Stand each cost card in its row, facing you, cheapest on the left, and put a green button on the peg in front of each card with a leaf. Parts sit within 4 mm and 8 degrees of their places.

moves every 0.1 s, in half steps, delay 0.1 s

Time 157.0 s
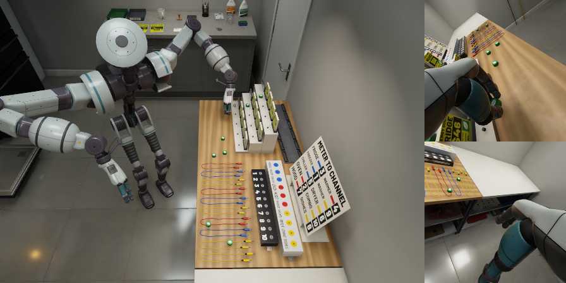C547 R397773429501600500559500420119t521486652i530630654m506630655e271682459 L536816625500600495501505600018t522462653i530425654m505422654e467711721

L581478526500496500500
L557484517502496500500
L528492510
Lt502487496i500509497
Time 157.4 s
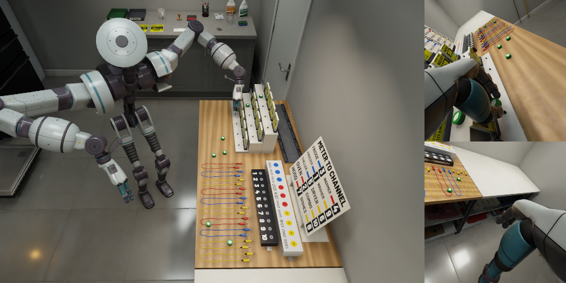C547 R397773429501600500559500420119t521486652i530630654m506630655e271682459 L549813629500600496499504600018t522462653i530424654m505422654e472713719

Lt501490498i500507498m500504499
L498500500500500498500
hold
hold
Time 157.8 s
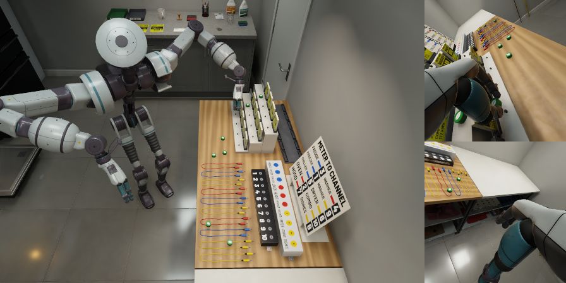C547 R397773429501600500559500420119t521486652i530630654m506630655e271682459 L548813629501600496499504600018t522462653i530424654m505423654e471713719

hold
hold
L498522500501500496500
L496544501501500492500
L496552501t501488497m501504498
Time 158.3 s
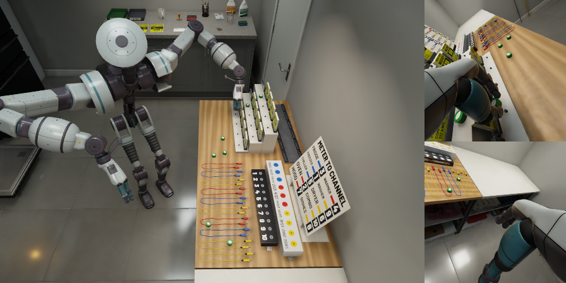C547 R397773429501600500559500420119t521486652i530630654m506630655e271682459 L548816629503600496499504600018t522462653i530424654m505423654e472714719

L498544500t502487496i499508497
L500532500t501488497i499507498
L498524500t501489497
L500516500
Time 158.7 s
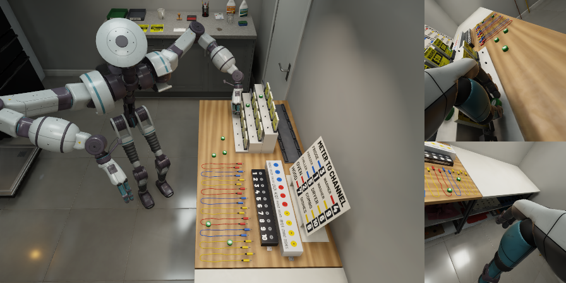C547 R397773429501600500559500420119t521486652i530630654m506630655e271682459 L548824629504600496499504600018t522462653i530424654m506422654e473716719

L500514500
hold
hold
hold
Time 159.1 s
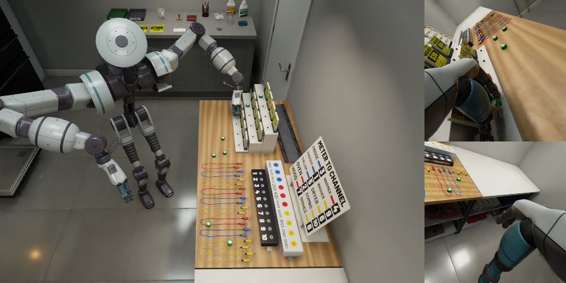C547 R397773429501600500559500420119t521486652i530630654m506630655e271682459 L548826629504600496499504600018t522462653i530424655m506422654e474717718

L500502498t500495499i500504499m500502499
Lt499500500i500501500m500501500
L500504500t500501500i500499500m500499500
L500504500m500499500
L500502500t500501500i500499500m500498500
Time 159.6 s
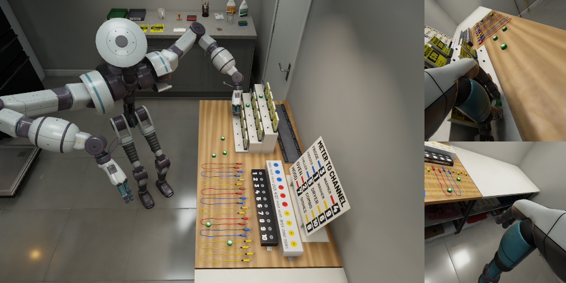C547 R396774429501600500559500420119t521486652i530630654m506630655e271682459 L548826629505600496499504600021t522463653i530423655m506421654e474717718

L500496500t500502500i500499500
L499478496t500506500i500494500m500495500
L494460487t500509500i500490500m500493500
L481460458t500506500i500492500
